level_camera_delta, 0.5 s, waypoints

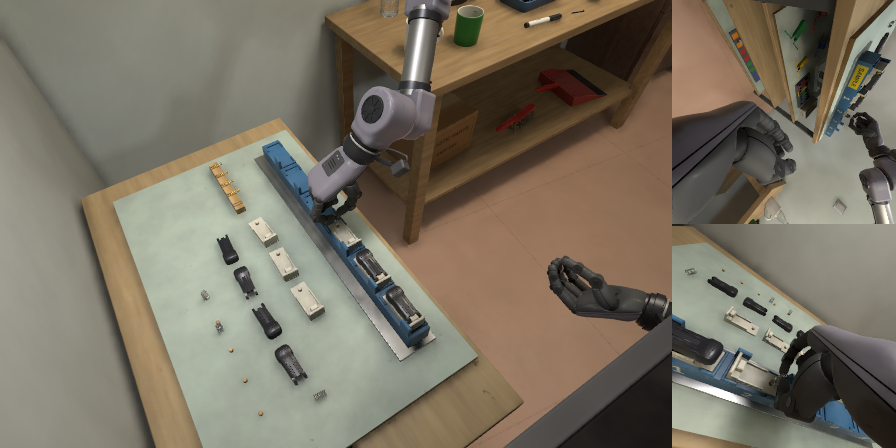R -34 626 511, 0 100 0, -93 0 -37, 0, tips 15 35 108, 22 56 109, 5 45 63, -12 43 56, -28 40 51. L 370 666 412, -60 -40 69, 51 -86 -6, 10, tips 15 -34 124, 22 -59 125, 5 -59 125, -12 -60 122, -31 -61 110. Base. Camera 707, -4 78 62, 100 5 0

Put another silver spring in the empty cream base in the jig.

R500517497t501505498i499494497m500500500r500500500l500500500 L500500500500500500499t500500500i500500499m500501499r500500500l500499500
